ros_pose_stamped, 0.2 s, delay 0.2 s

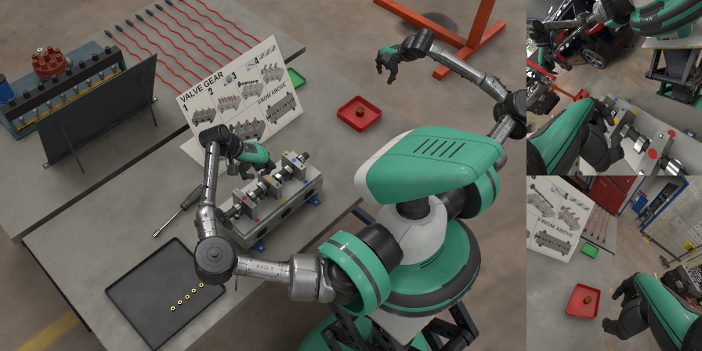R 472 -399 250, 0 0 -100, 97 -25 0, 23, tips 15 21 125, 15 73 125, 6 44 74, -10 40 66, -21 39 59. L 465 134 189, 0 0 -100, 38 93 0, 7, tips 17 -31 106, 18 -63 108, 7 -44 74, -10 -40 66, -22 -39 60. Base. Camera -263 698 1404, 47 -38 -80, -65 -76 -2
right_pose: {position: {x: 0.4722, y: -0.3992, z: 0.2502}, orientation: {x: -0.791, y: -0.612, z: 0.001, w: 0.001}}
right_gripper: {position: 0.0228}
right_thumb: {thumb_x: 0.0149, thumb_y: 0.0206, thumb_z: 0.1247}
right_index: {index_x: 0.0150, index_y: 0.0732, index_z: 0.1251}
right_middle: {middle_x: 0.0058, middle_y: 0.0435, middle_z: 0.0743}
right_ring: {ring_x: -0.0096, ring_y: 0.0402, ring_z: 0.0656}
right_little: {little_x: -0.0213, little_y: 0.0389, little_z: 0.0594}
left_pose: {position: {x: 0.4652, y: 0.1336, z: 0.1893}, orientation: {x: -0.193, y: -0.981, z: -0.002, w: 0.002}}
left_gripper: {position: 0.0072}
left_thumb: {thumb_x: 0.0172, thumb_y: -0.0312, thumb_z: 0.1061}
left_index: {index_x: 0.0179, index_y: -0.0630, index_z: 0.1078}
left_middle: {middle_x: 0.0066, middle_y: -0.0439, middle_z: 0.0740}
left_ring: {ring_x: -0.0100, ring_y: -0.0401, ring_z: 0.0660}
left_little: {little_x: -0.0216, little_y: -0.0394, little_z: 0.0596}
base: {forward: 0.0000, left: 0.0000, turn_left: 0.000}

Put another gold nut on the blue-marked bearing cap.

right_pose: {position: {x: 0.4721, y: -0.3993, z: 0.2502}, orientation: {x: -0.791, y: -0.612, z: 0.001, w: 0.000}}
right_gripper: {position: 0.0226}
right_thumb: {thumb_x: 0.0150, thumb_y: 0.0206, thumb_z: 0.1247}
right_index: {index_x: 0.0150, index_y: 0.0734, index_z: 0.1252}
right_middle: {middle_x: 0.0057, middle_y: 0.0436, middle_z: 0.0745}
right_ring: {ring_x: -0.0097, ring_y: 0.0402, ring_z: 0.0651}
right_little: {little_x: -0.0207, little_y: 0.0392, little_z: 0.0596}
left_pose: {position: {x: 0.4436, y: 0.2307, z: 0.1901}, orientation: {x: 0.095, y: -0.996, z: -0.001, w: 0.000}}
left_gripper: {position: 0.0076}
left_thumb: {thumb_x: 0.0172, thumb_y: -0.0310, thumb_z: 0.1061}
left_index: {index_x: 0.0178, index_y: -0.0628, index_z: 0.1078}
left_middle: {middle_x: 0.0066, middle_y: -0.0439, middle_z: 0.0741}
left_ring: {ring_x: -0.0100, ring_y: -0.0401, ring_z: 0.0661}
left_little: {little_x: -0.0214, little_y: -0.0395, little_z: 0.0597}
base: {forward: 0.0001, left: -0.0002, turn_left: 0.000}
